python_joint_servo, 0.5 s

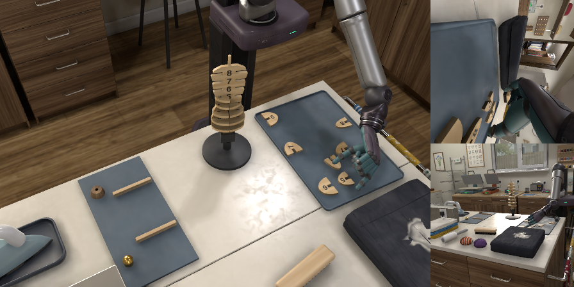R joints -8 59 -3 77 89 -44 -118, 714 -102 921, -2 -81 -59, 100 -2 0, 61, tips 15 -4 124, 15 100 125, 6 44 75, -10 40 66, -21 39 60. Torso joints 713. Base. Camera 1223 -823 1950, -57 32 -75, 48 88 1
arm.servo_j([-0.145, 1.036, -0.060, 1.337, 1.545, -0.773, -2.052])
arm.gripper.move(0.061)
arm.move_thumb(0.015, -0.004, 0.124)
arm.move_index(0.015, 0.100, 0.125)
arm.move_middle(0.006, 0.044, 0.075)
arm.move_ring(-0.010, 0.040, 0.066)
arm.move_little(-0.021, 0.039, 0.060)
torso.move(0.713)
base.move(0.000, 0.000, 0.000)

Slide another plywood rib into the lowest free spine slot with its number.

arm.gripper.move(0.024)
arm.move_thumb(0.015, 0.023, 0.124)
arm.move_index(0.015, 0.078, 0.126)
arm.move_ring(-0.010, 0.040, 0.067)
